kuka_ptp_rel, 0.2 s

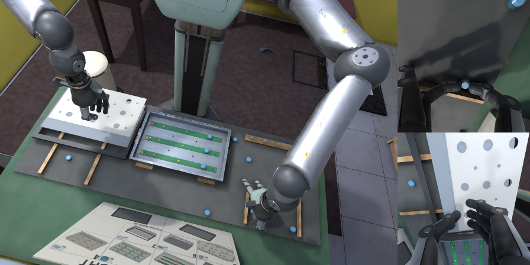R joints 109 48 -121 120 -69 2 -20, 450 -242 947, 1 0 -100, -100 0 -1, 10, tips 0 -15 145, 23 13 146, 0 13 146, -23 13 146. L joints 94 35 -125 68 -60 15 -42, 621 346 854, 0 1 -100, 98 21 0, 11, tips 0 18 129, 23 -96 135, 0 -11 131, -23 -100 132. Torso joints 771. Base. Camera 792 114 1608, -48 -1 -88, -21 97 11

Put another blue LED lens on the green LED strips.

R: GRIP(10.4)
L: GRIP(0.0)
L: SET_thumb({thumb_x 0.0, thumb_y -1.3, thumb_z 0.6})
L: SET_index({index_x 0.0, index_y 3.0, index_z 2.7})
L: SET_ring({ring_x 0.0, ring_y 2.3, ring_z 2.1})
